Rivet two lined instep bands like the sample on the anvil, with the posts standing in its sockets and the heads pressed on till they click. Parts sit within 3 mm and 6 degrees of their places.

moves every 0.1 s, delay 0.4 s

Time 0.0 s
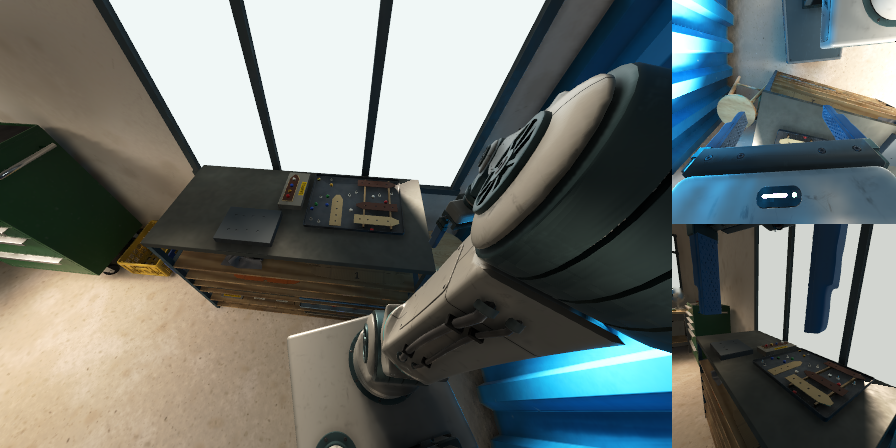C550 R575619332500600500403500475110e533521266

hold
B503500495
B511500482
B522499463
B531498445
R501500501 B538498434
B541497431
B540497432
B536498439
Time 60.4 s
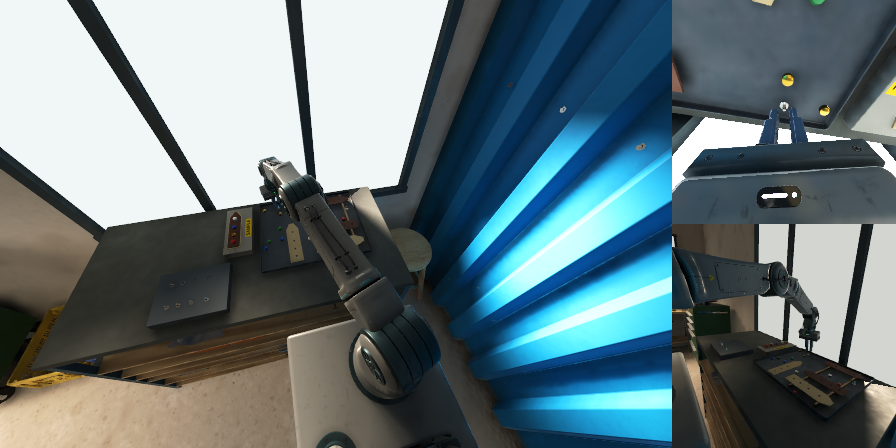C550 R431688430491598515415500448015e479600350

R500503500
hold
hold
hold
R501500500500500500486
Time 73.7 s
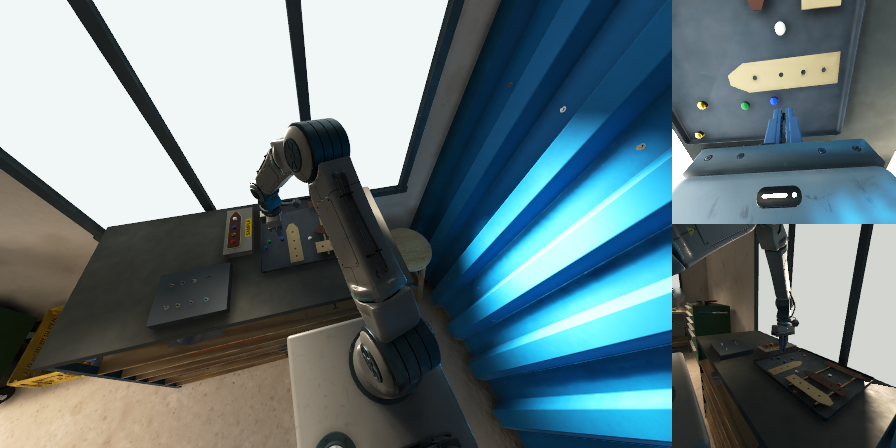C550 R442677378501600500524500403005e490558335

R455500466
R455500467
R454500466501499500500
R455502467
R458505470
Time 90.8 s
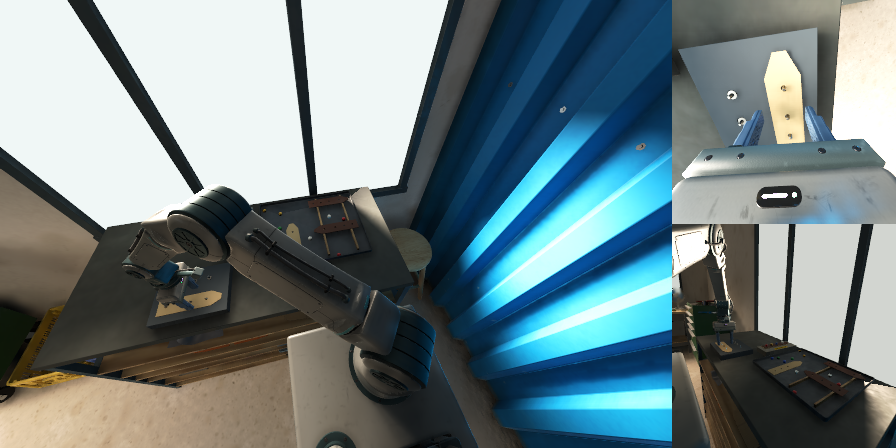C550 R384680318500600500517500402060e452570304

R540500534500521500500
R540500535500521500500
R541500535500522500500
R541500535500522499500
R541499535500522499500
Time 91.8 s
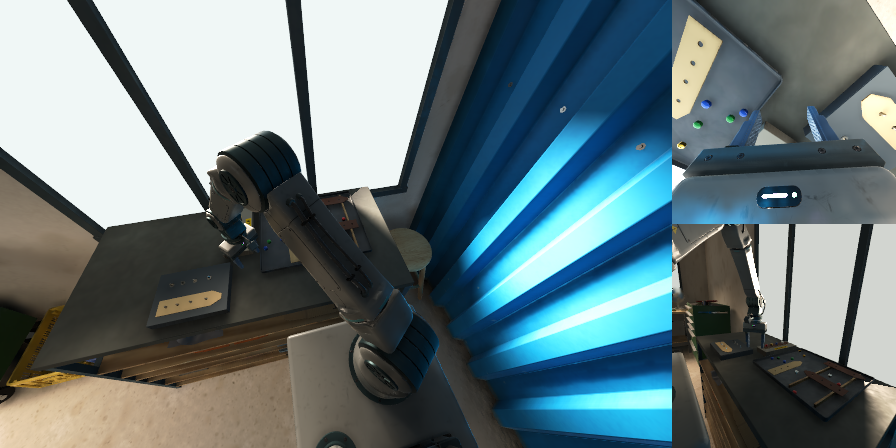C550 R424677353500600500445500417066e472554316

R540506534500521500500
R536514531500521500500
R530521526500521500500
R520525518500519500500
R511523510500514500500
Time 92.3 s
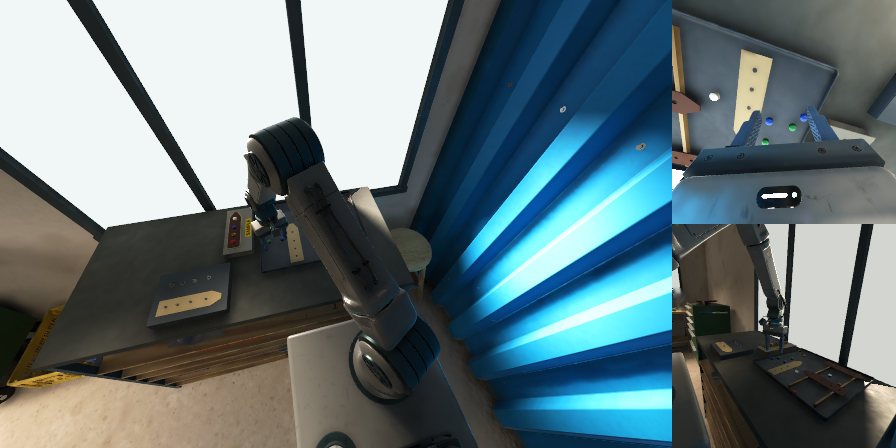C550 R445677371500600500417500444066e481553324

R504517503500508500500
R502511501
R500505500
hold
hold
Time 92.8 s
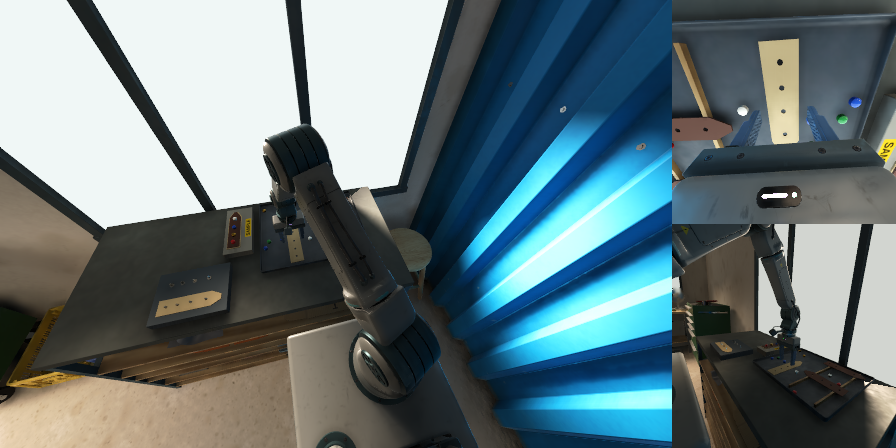C550 R456688381500600499404500472066e483560332

R501500500
hold
R501502500
R500507500
R500509500
R500508500
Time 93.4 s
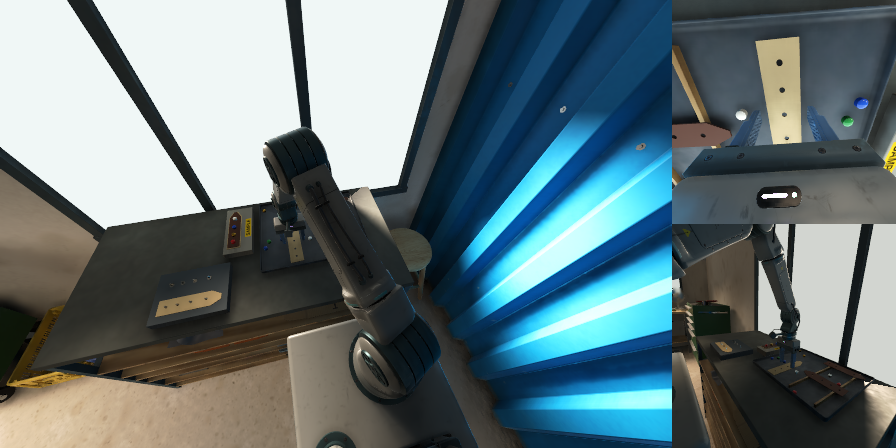C550 R456690381500600500404500474066e482562334

R500505500
R500504500
hold
hold
hold
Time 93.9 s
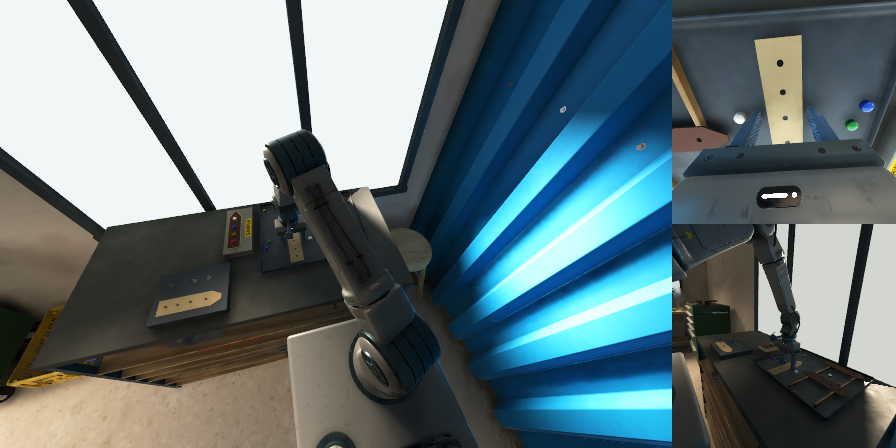C550 R456693381500600500404500474066e482563335

hold
R500501500500501500460
R500501500500501500460
R500501500500500500460
R499501499500499500490
R499501500500500500490
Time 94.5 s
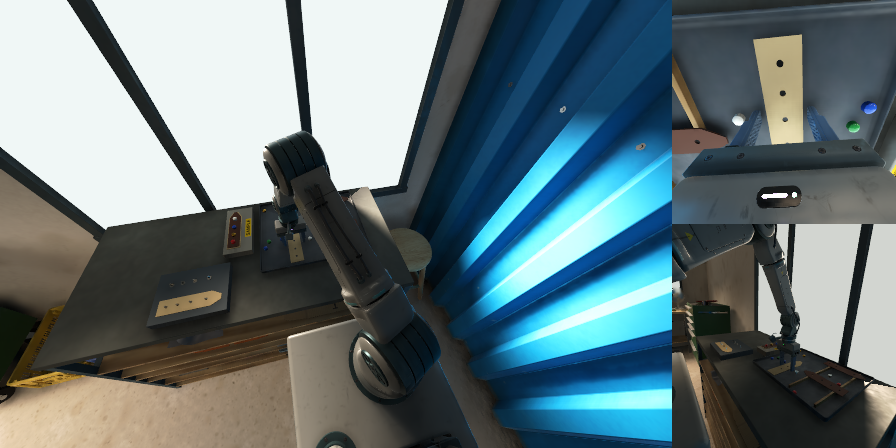C550 R456694381500600500404500474063e481564335

R500501499500500500490
R500501500
hold
hold
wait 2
R500494500e498497496
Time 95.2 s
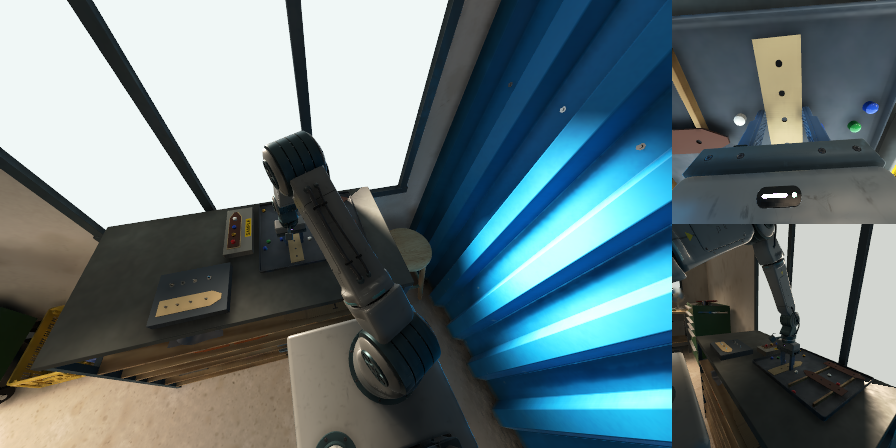C550 R456694381500600500403500474051e481564335

R499486499
R494475497
R489468494500502500500
R477467487500511500500
R464472480500521500500
R454482474500526500500
R451492473500527500500
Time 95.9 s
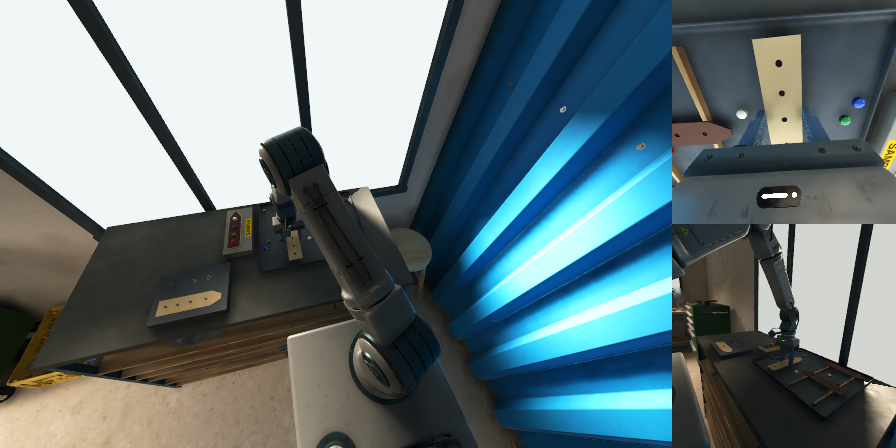C550 R455687380500600500403500474051e481561332

R451498473500528500500
R451500473499528500500
R451500473500528500500
R451500473500527500500
R451500473500527500500
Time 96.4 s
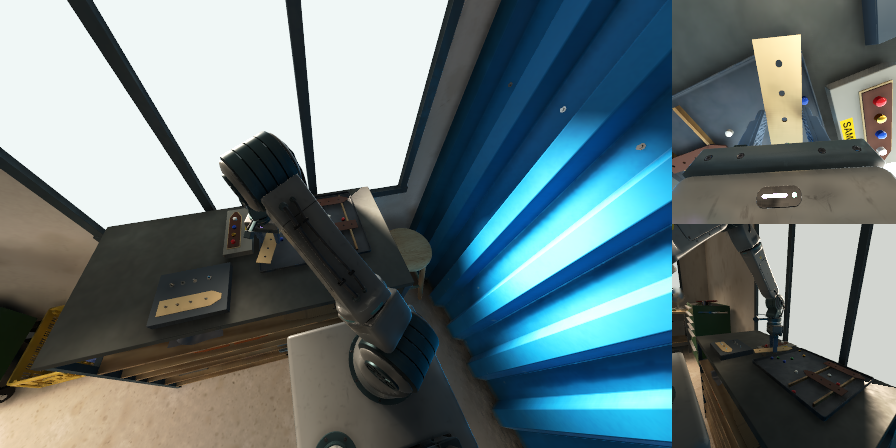C550 R437677370500600500400500508051e472556318

R451500473500527500500
R451500473500528501500
R451500473500528501500
R451500473500528500500
R451501473500527500500
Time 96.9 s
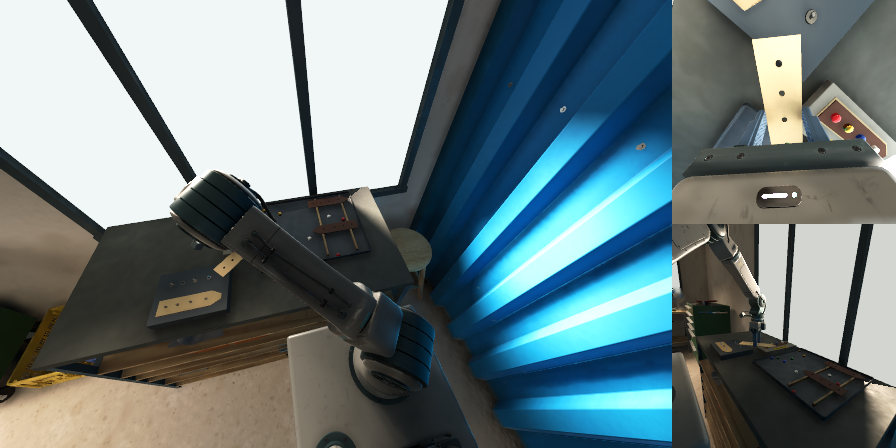C550 R410677355501600499419501558051e457563305

R455505475501527500500
R461508478501526500500
R472511484500518500500
R481511490500509501500
R491510496
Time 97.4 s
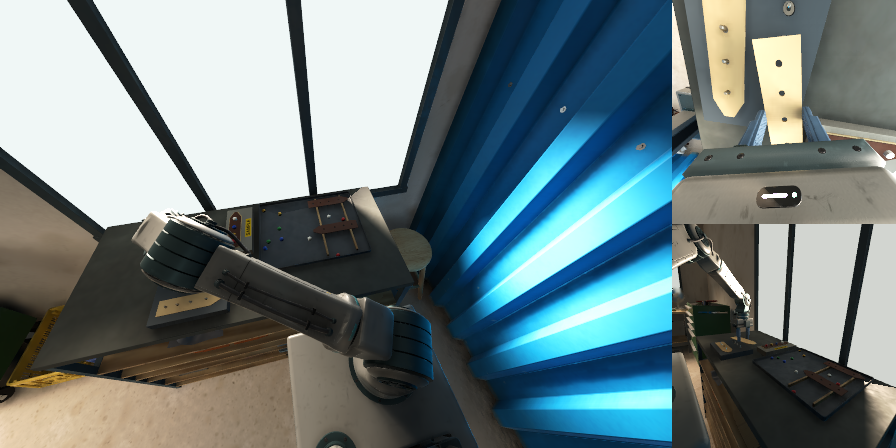C550 R384677340501600499456501590051e446575293

R497507498
hold
hold
hold
R501502501
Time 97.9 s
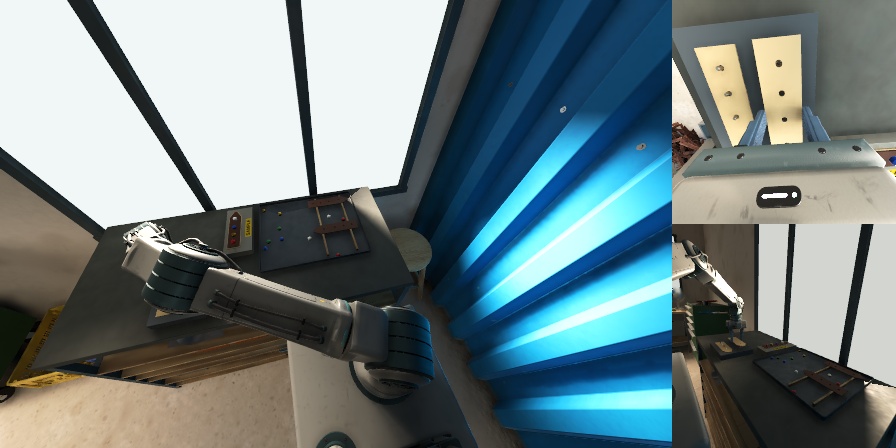C550 R373682334500600500477500597051e440587289

R501505501
R500506500
R499505499
R500505499
R500506500
R500506500
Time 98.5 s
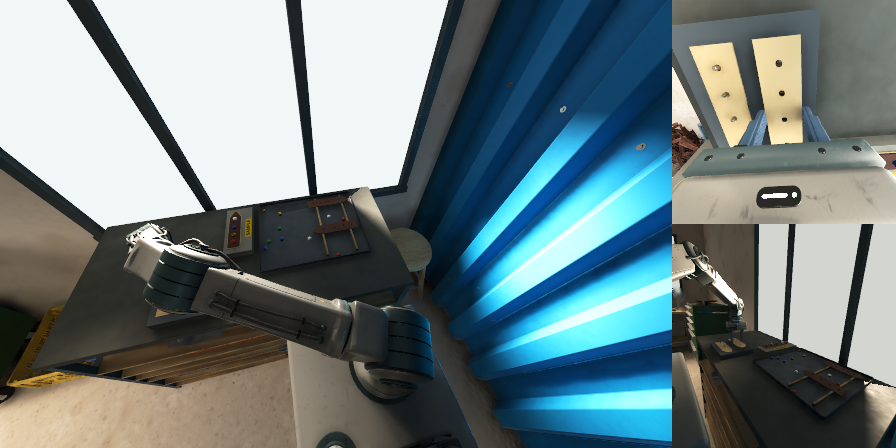C550 R374684334500600500476500597051e439588289

R500505500
hold
hold
R501501500500500500510
R501501500500500500509
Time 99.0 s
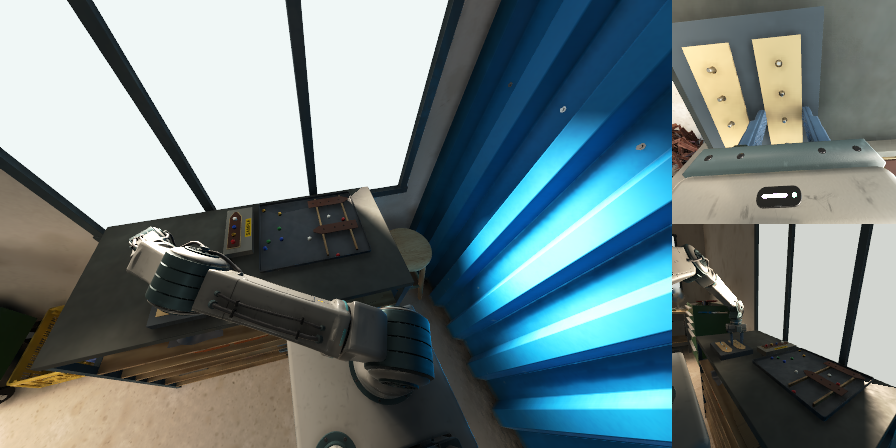C550 R373687334500600500476500597051e439590290

hold
hold
R500498500
R500491500
R504483504500497500500
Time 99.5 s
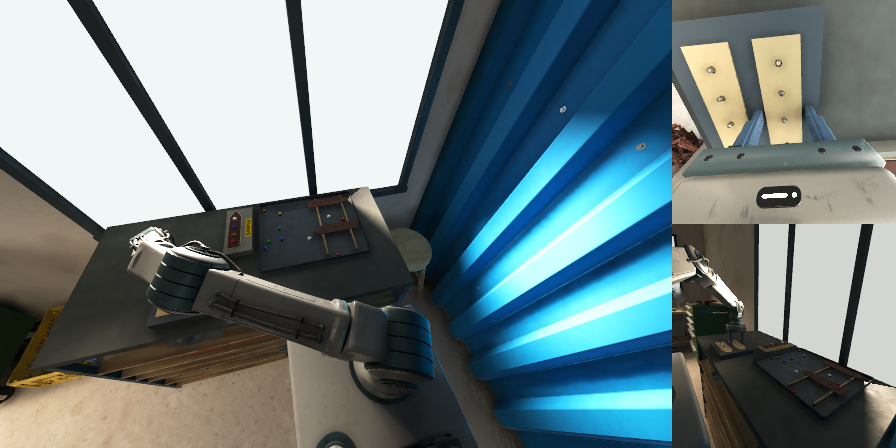C550 R373687334500600500476500597060e439590290

R513476511500491500500
R524477522500483500500
R534483530500475500500e514473514
R540491536500470500500
R542496537500469500500
R543499538500468500500
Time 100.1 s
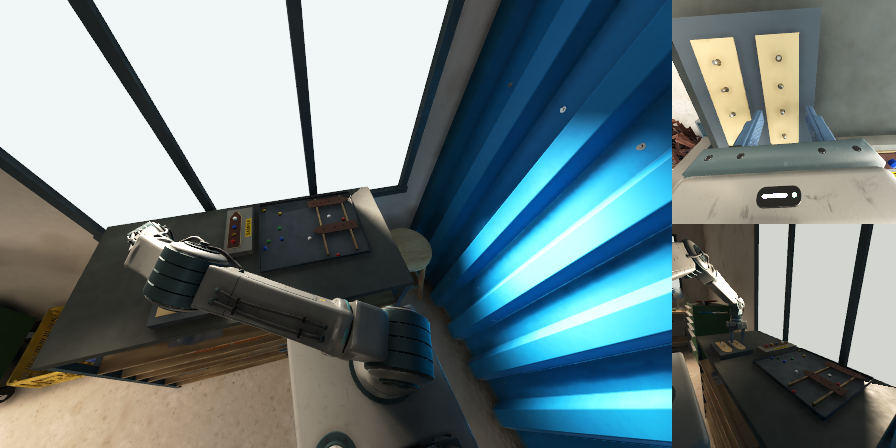C550 R376681336500600500471500596060e441585290

R543500537500468499500
R543500537500468499500
R542500537500468500500
R542500538499468500500
R543499538500469500500
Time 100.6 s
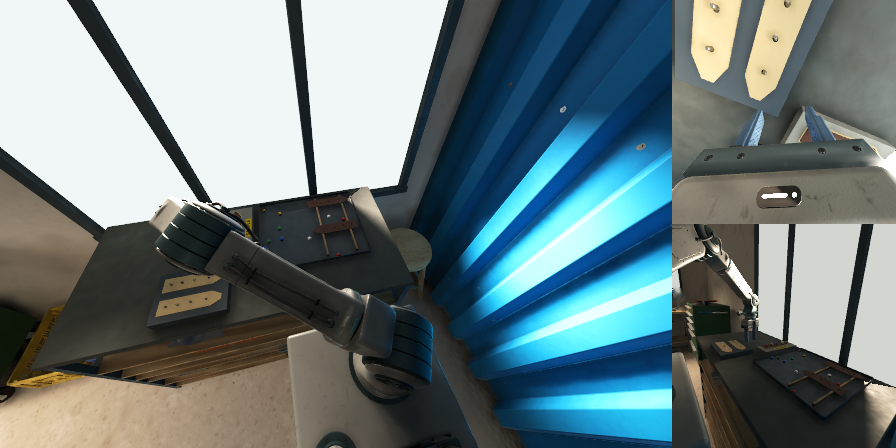C550 R395677353500600500428500570060e449573301

R543499537500469500500
R542499537500468500500
R542500537500468500500
R542501538500468500500
R543500538500469500500
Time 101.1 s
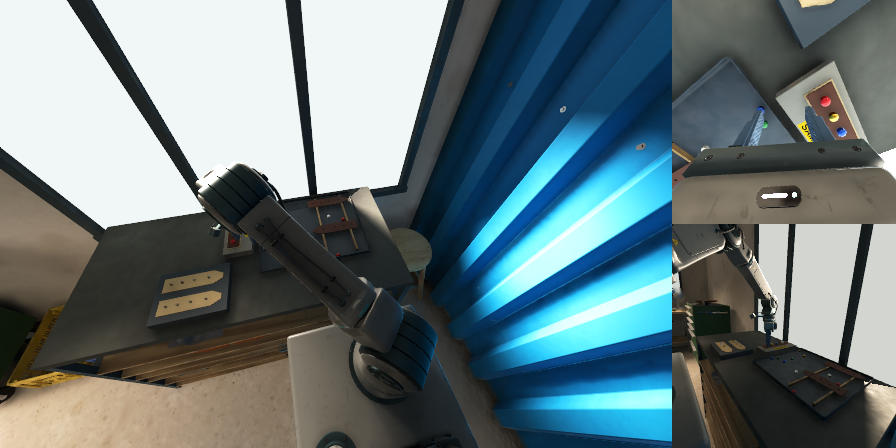C550 R416677373500600500402500520060e461567317

R543500538500469500500
R543500537500468500500
R543500537500468500500
R543500538500469500500
R543500538500469500500
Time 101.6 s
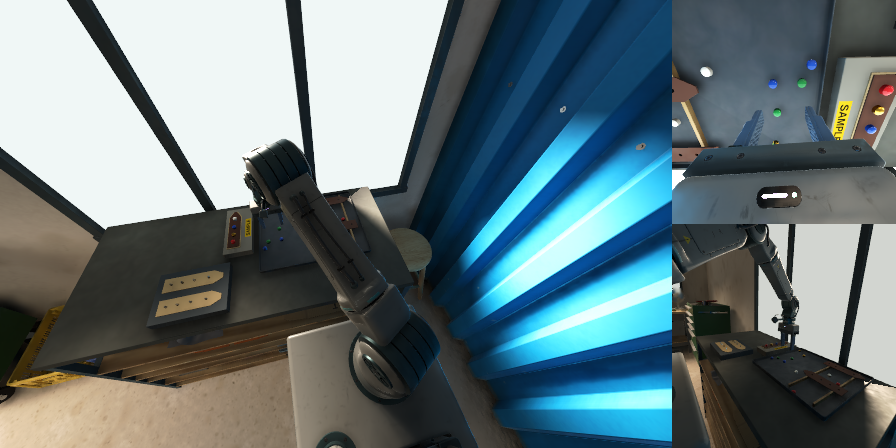C550 R438677393500600500406500465060e476566333

R543500537500468500500
R542500537500468500500
R542501537501468500500
R542502537501468500500
R540507534500468500500
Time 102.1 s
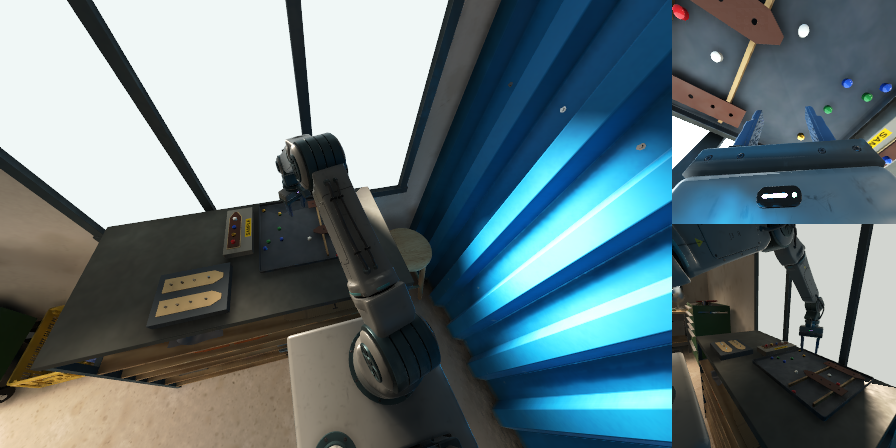C550 R460677412500600499439499420060e493570346

R535513531500469500500
R526519523500473500500
R515519514501480500500
R506516507501487500500
R502511503
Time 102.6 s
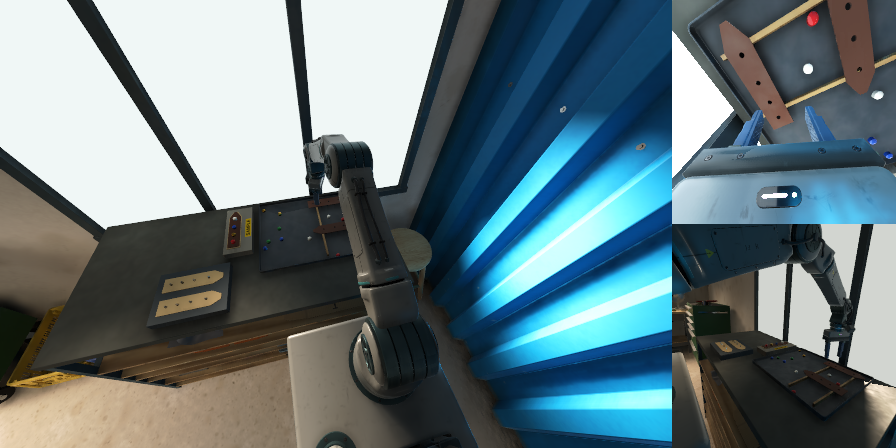C550 R481678431500600499492499400060e508581357

R500506501
hold
R500500499
hold
R501500500
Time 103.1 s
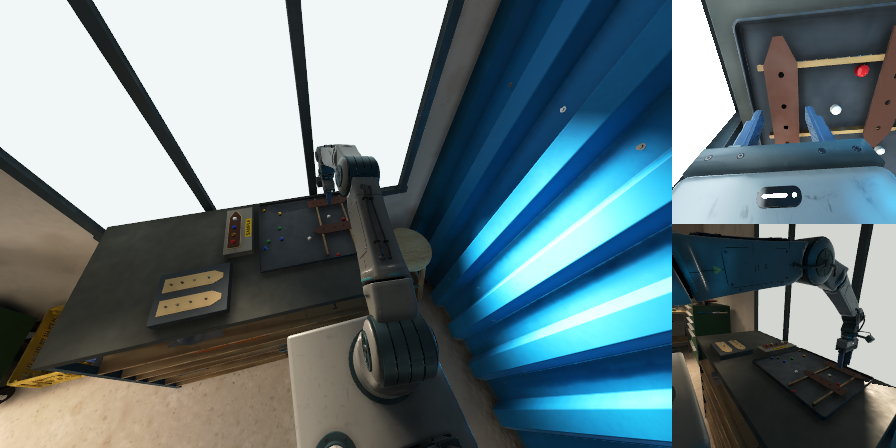C550 R489686438500600500524500403060e513592362

R500502500
R500507500
R500509499
R500508500
R500505500
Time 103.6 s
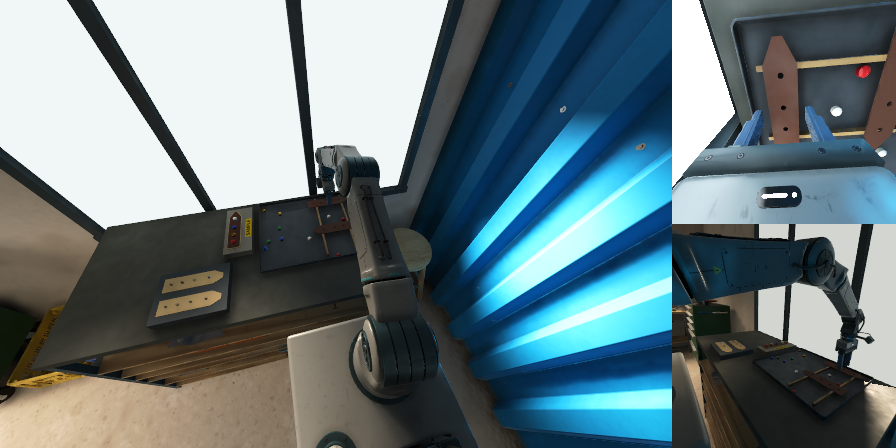C550 R489687438500600500524500403060e513592362

R500503500
R500502499
hold
hold
hold
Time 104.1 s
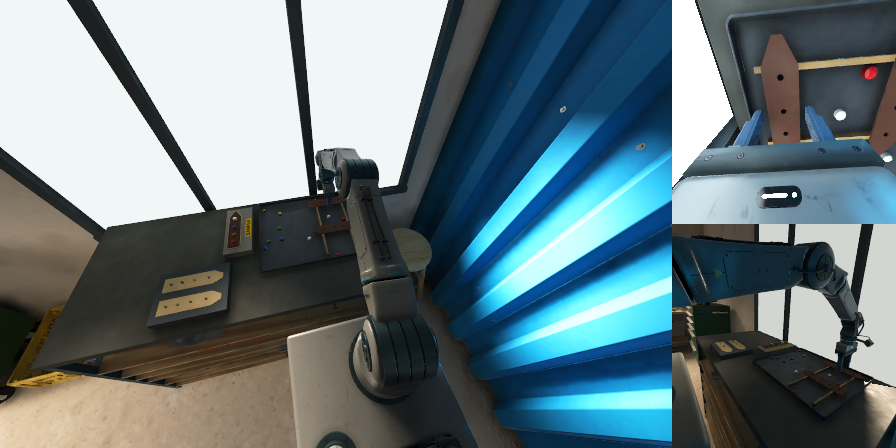C550 R489690438500600500523500403060e513594362

hold
hold
R499500501
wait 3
R500500499500500500460
R500500500500500500460
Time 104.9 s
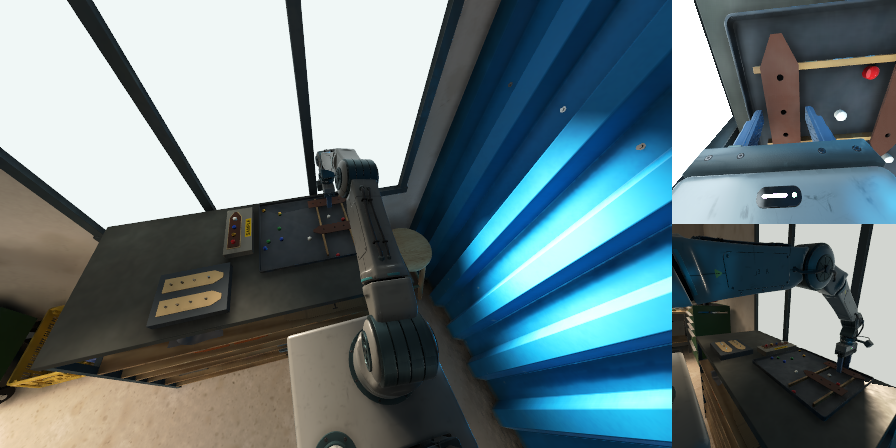C550 R489690438500600500523500403060e513594362

R500500500500500500460
R500500500500500500490
R500500499500500500490
R499500500500500500490
hold
R500500500
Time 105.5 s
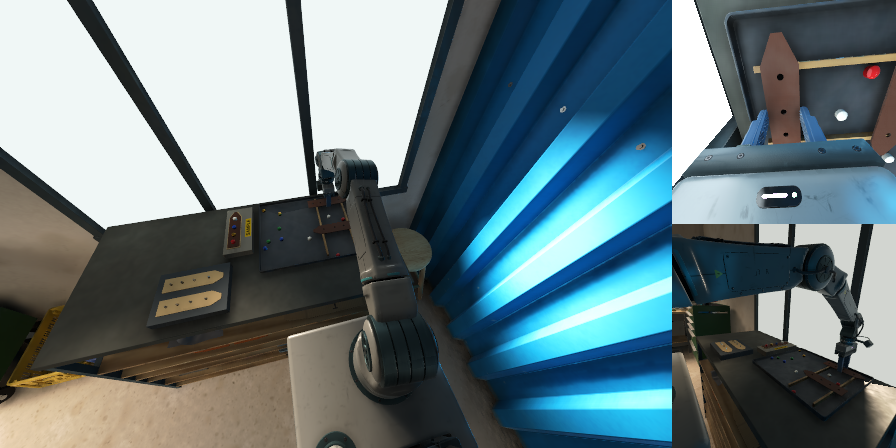C550 R489691438500600500523500403045e513595362

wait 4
R501493500
R500486499
R495476494
R487471487
R477472476e487463485
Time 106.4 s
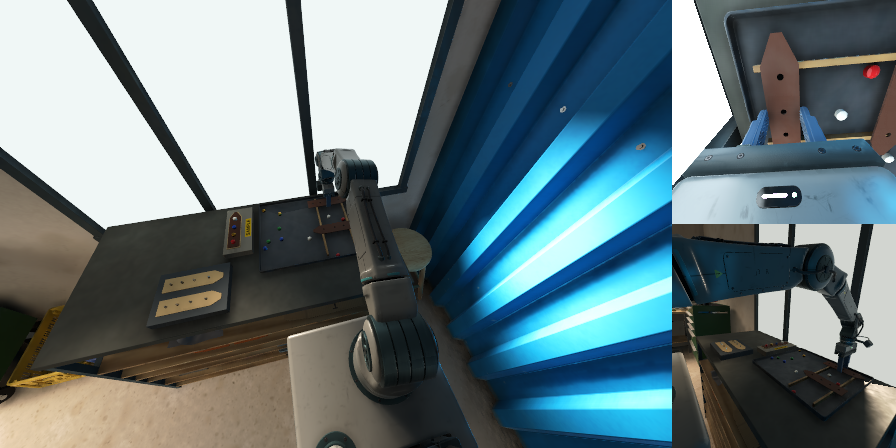C550 R488691438500600500524500403045e513594362

R468479466
R464488460
R463495459
R463499459
R463500459
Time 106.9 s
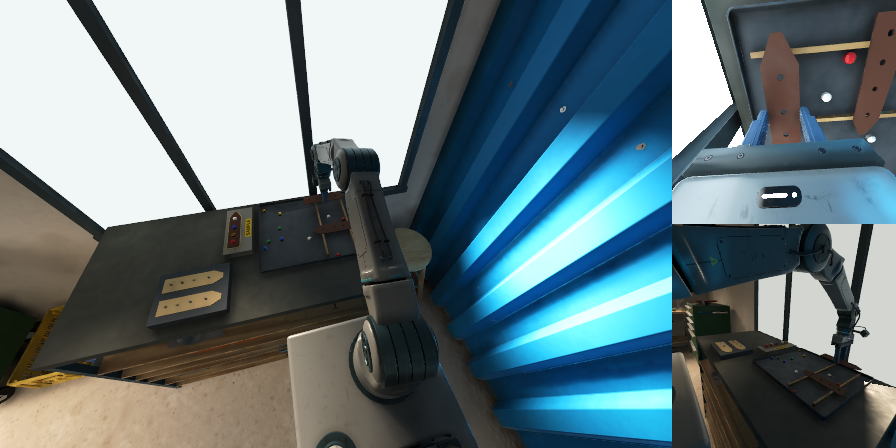C550 R485681435500600500524500403045e511583358

R462500458
R463500458
R462500459
R462500459
R462500459
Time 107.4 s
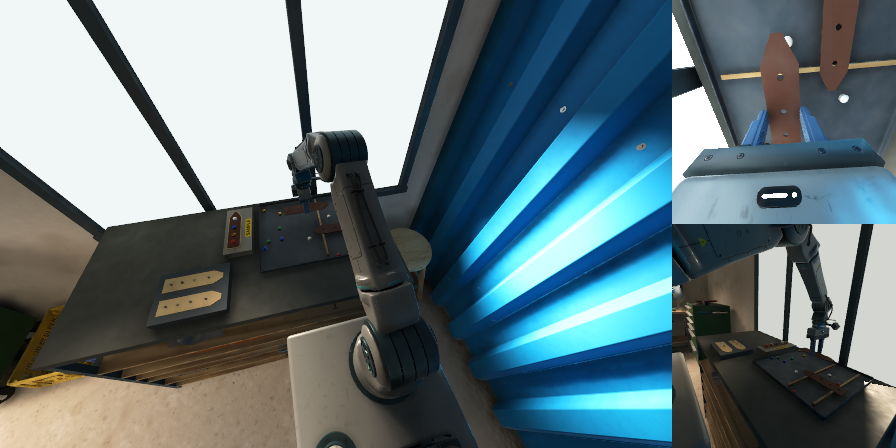C550 R465677412500600500523500403045e501568348

R463499459
R463500459
R462500459
R462500459
R462499459
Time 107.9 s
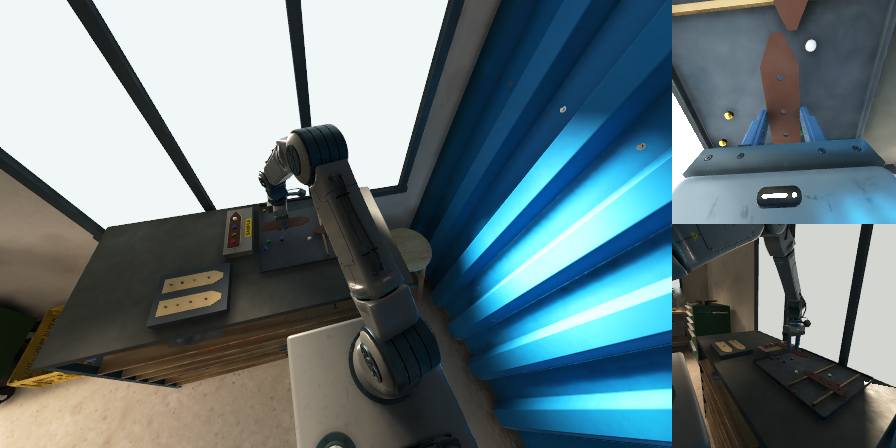C550 R448677392500600500523500403045e490562339

R462500458
R462500458
R462500458
R463500459
R463500459
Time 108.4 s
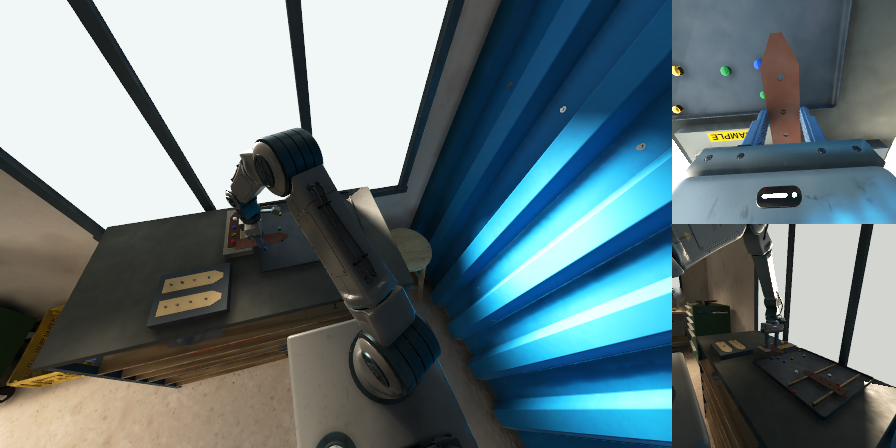C550 R427677369500600500523500403045e479559329

R463500459
R462499459
R462500459
R463500458
R463501459
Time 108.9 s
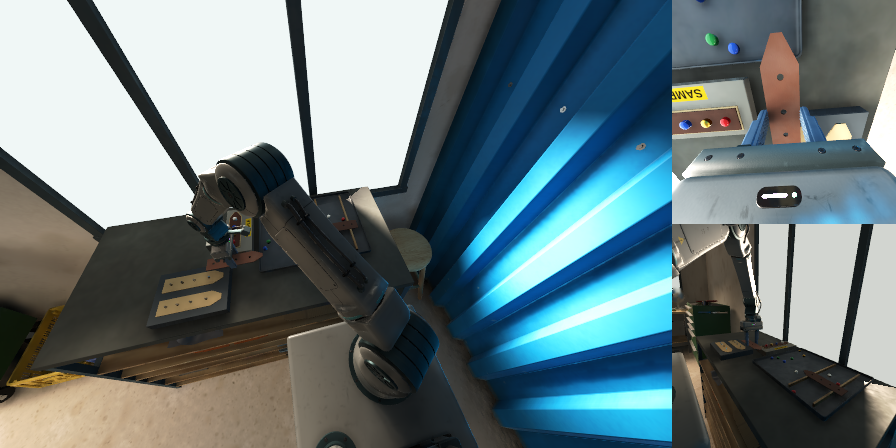C550 R407677347500600500523500403045e467561318

R466504462
R470508468
R479511477
R486512485
R494510493
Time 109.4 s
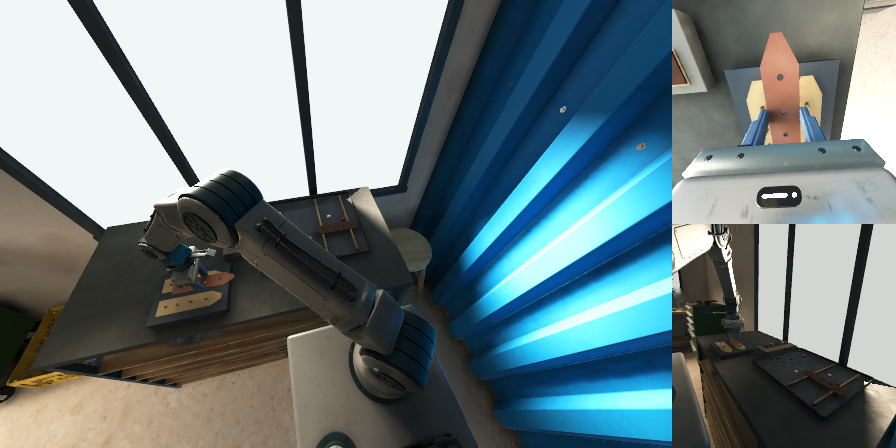C550 R390677328501600500523500403045e456566306

R498507498e496504495
Re498501497
hold
hold
hold
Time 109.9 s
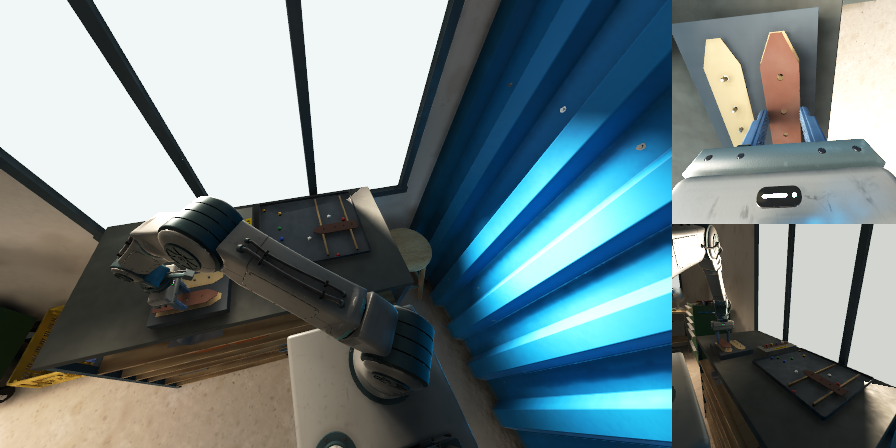C550 R378682315501600500524500403045e449573301

hold
R500500499
R501500499
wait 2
R500499500
hold
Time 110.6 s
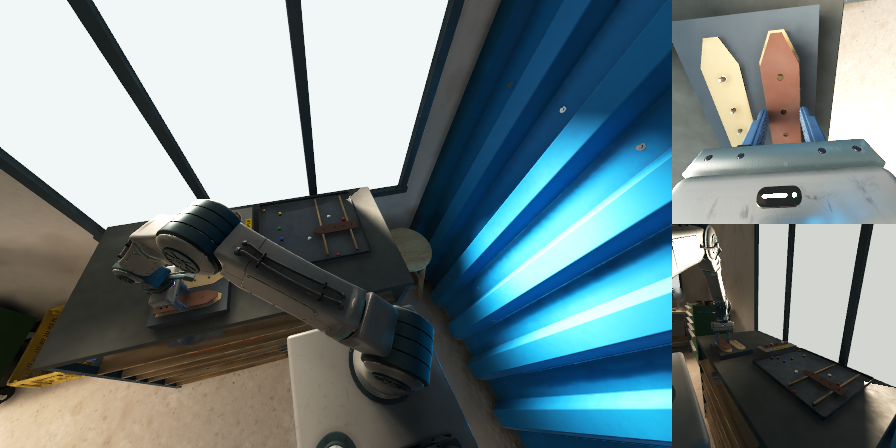C550 R378683315500600500523500403045e448573300

R500501500
R502504500
R502505500
R501505500
R500504500
R500504500
R501504500
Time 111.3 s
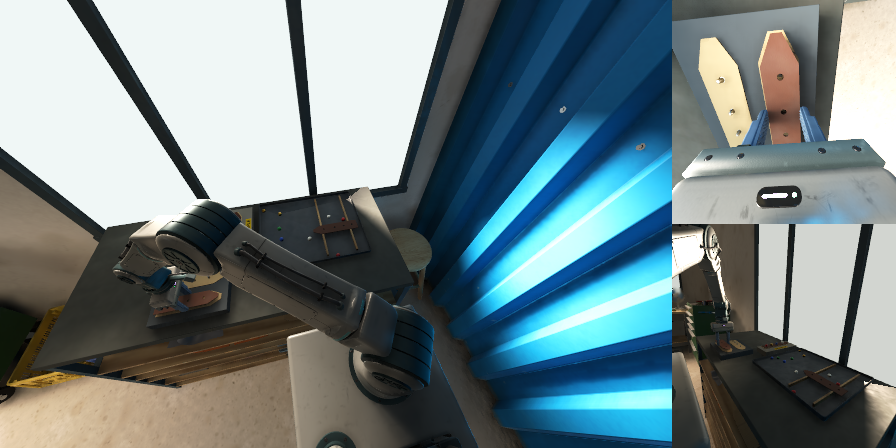C550 R379684314500600500524500403045e448573300

R501504501
R501503501
hold
R500501500
hold
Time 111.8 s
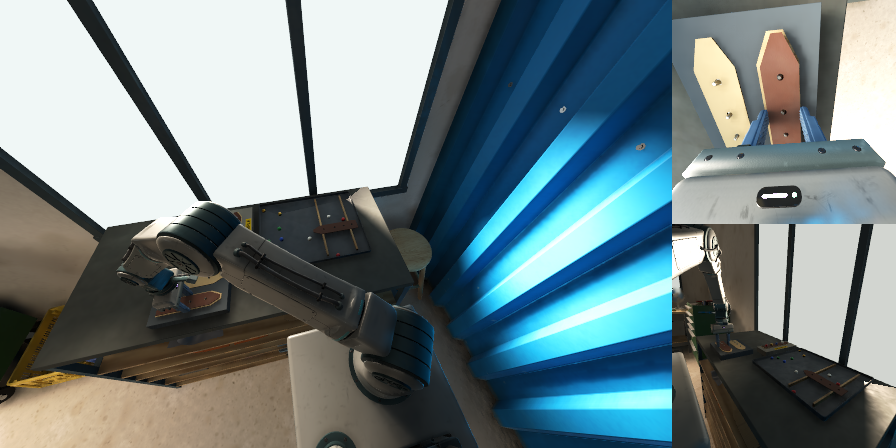C550 R379686314500600500524500403045e448575300

hold
R500501500500500500510
R500501500500500500509
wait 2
R500496500
R500490500
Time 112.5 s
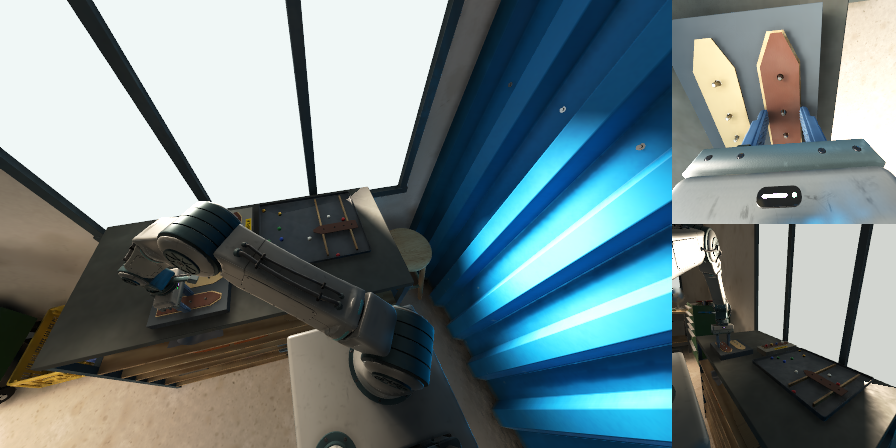C550 R379686315500600500524500403054e448575300

R504483504500501500500
R512478511500504500500
R523479522501508499504
R533485530501512498500
R538492535501514497500
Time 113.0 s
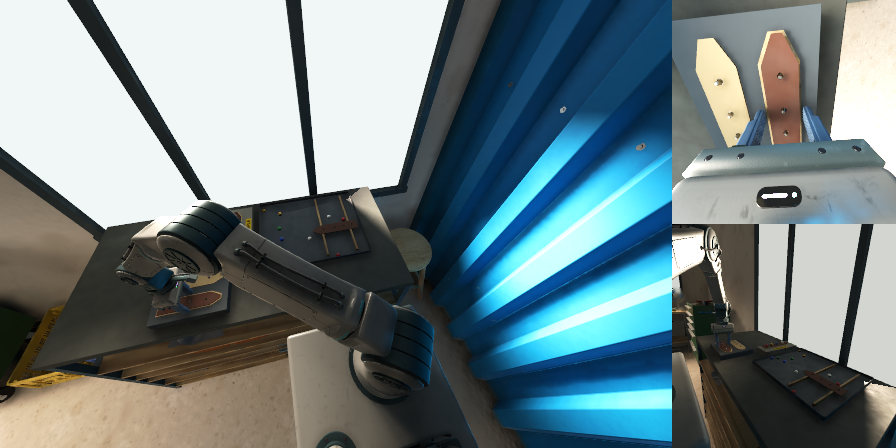C550 R379685315500600500524500403054e448574300

R539497538500514498500
R540499539501514498500
R540500538501514498500
R540499537501515497500
R540500537501514497500
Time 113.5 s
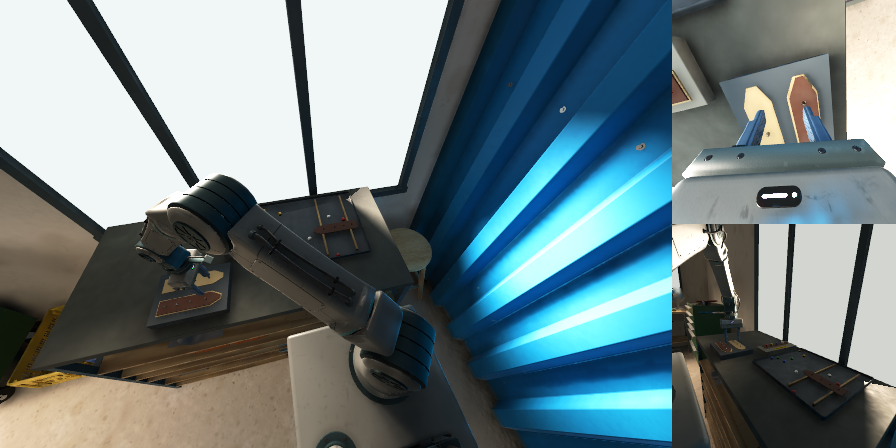C550 R393677328503600501506501400054e456564304

R540500537502514498500
R540500538502514498500
R540500538502514498500
R540500538502514498500
R539500537502514498500
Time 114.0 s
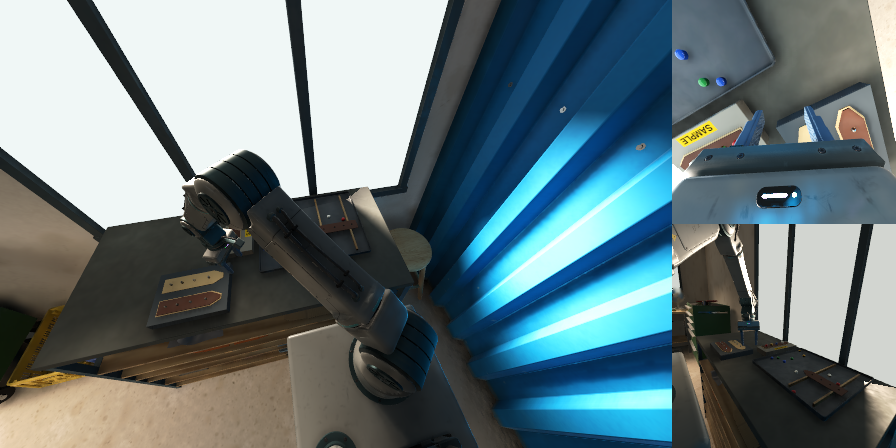C550 R413677348507600502481503402058e464559312

R539499538502515498500
R540500538502515498500
R541500538502514498500
R541500538503514498500
R540500538503514498500
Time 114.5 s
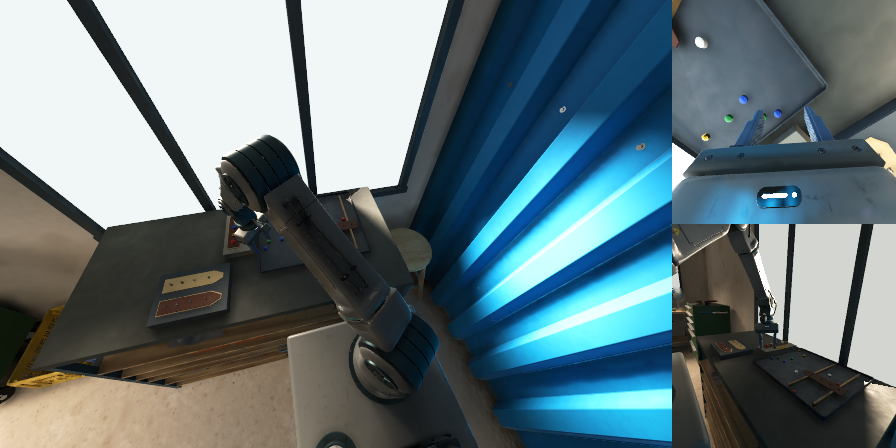C550 R433677368511599503457507410058e471558319

R540500538503514498500e508508514
R540500538503514498500
R539501537503514498500
R539503537503514498500
R537509535503514498500
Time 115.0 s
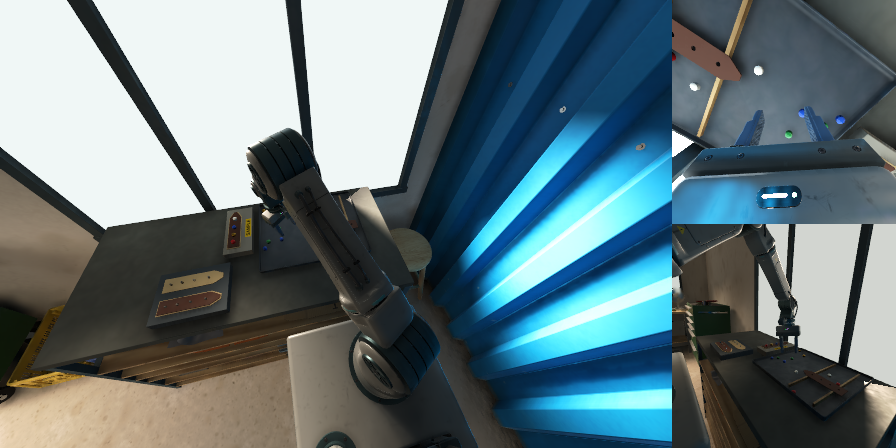C550 R454677387515599504435513425058e478559328

R532515530504514498500
R524520522504512499500
R513520513503509499500
R506517506
R501511502501502500500
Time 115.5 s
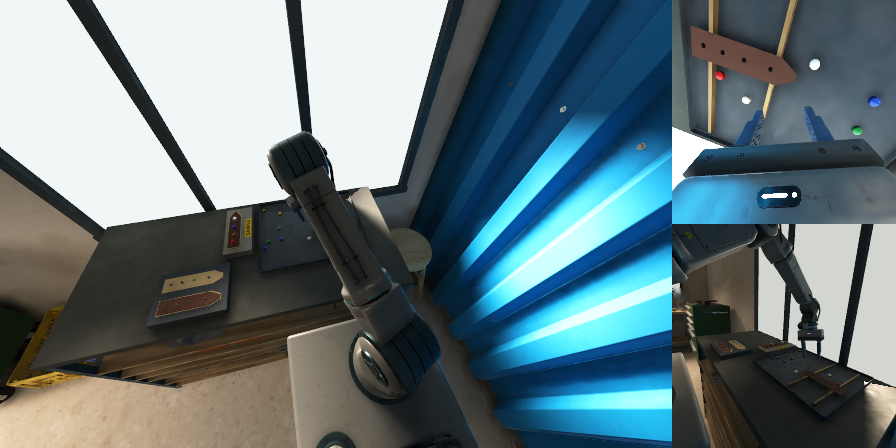C550 R471678405519598504421518442058e482566337

R500505501
R500501500500500500500
hold
R501500500
hold
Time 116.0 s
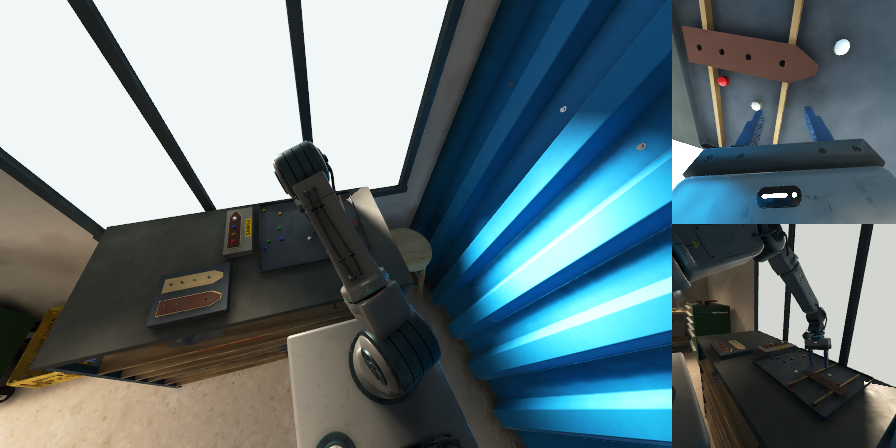C550 R478687411521598506414521454058e482573342

R501499500
R500497500
R500493500501504501500
R501490499502511502500
R505490497503520503503
R511494493504529505500
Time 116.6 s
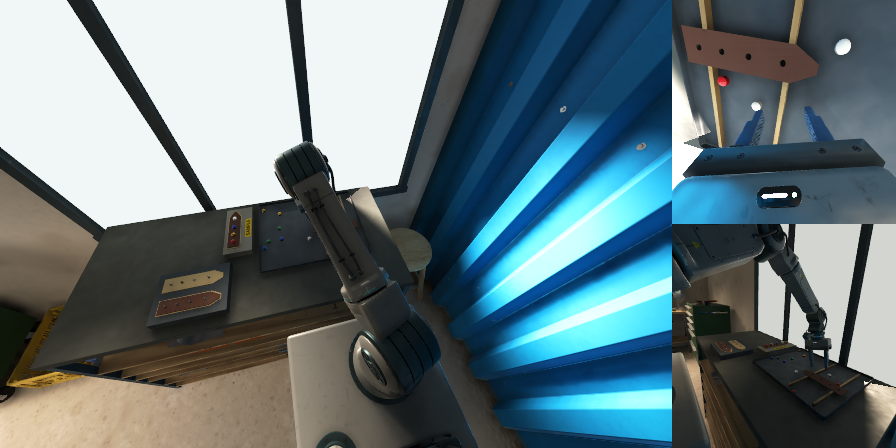C550 R479687411521598505414521454058e483574343

R516498491505534506500
R518499490505536506500
R517499490504536505500
R517500490503536505500
R517500490503536505500
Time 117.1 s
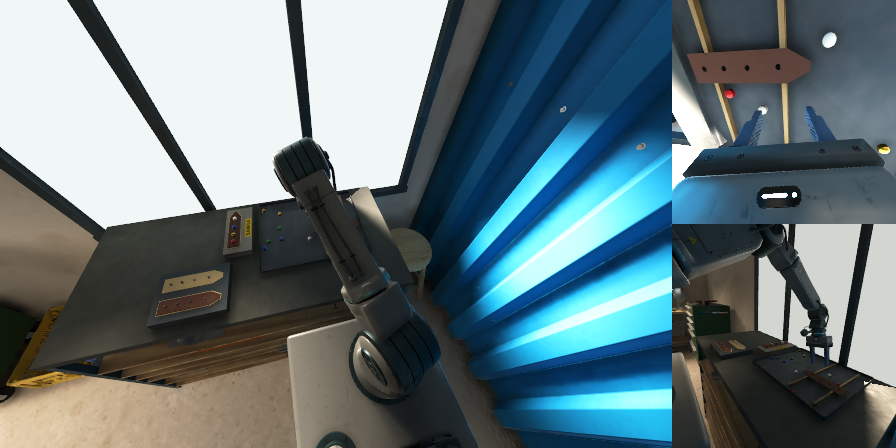C550 R481683410518598504404519479061e483570341

R518500490503536505500
R517501490502536505500
R516502490502537505500
R516503491501537505500
R514503491500536505500
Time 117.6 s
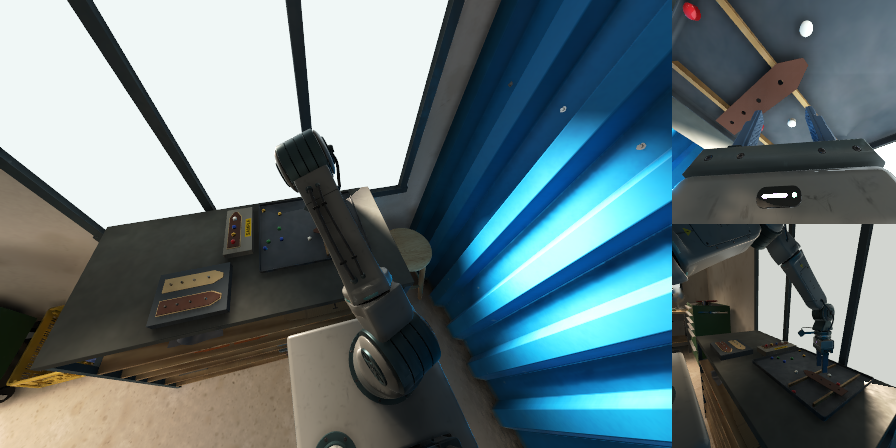C550 R489683406511599502407510537061e486565339

R512504494499531504500
R507506496499523503500e498504502
R503506498500514501500
R500504499
R500501500500501500500
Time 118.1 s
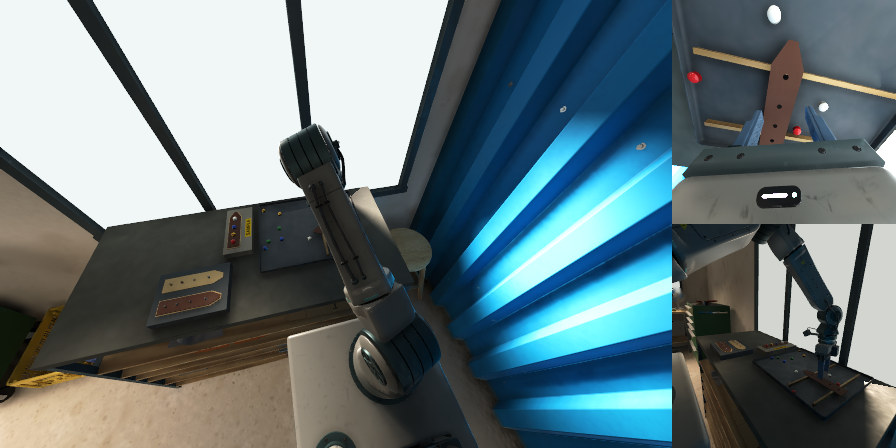C550 R498684400503600501455501589061e488563339

hold
hold
R500500500
hold
hold
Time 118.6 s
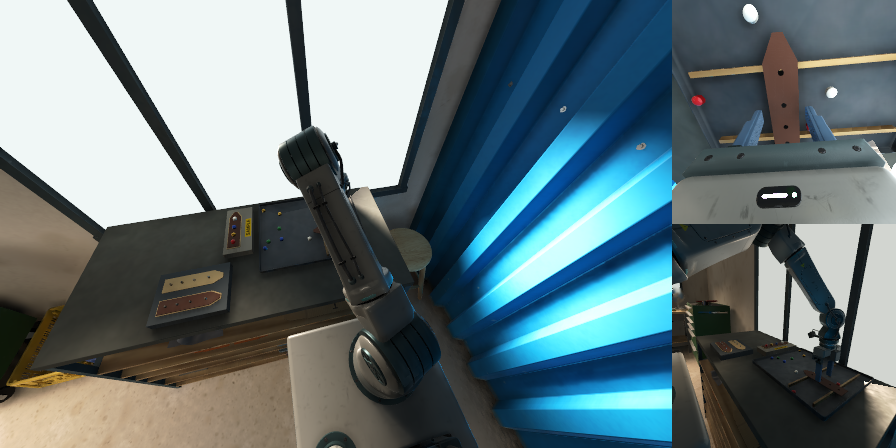C550 R500686399500600500477500597061e487565340

hold
hold
R500501500
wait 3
R499504500
R498508500500501500500
R498510500
